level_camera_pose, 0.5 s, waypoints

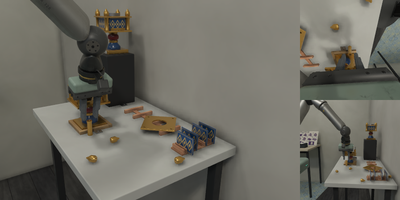R -176 288 708, -15 97 21, -82 0 -58, 26. Base. Camera 357, 0 32 95, 100 -1 0
R456572427485597521418500442026 B500500500

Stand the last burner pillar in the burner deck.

R456580427485597521418500443026
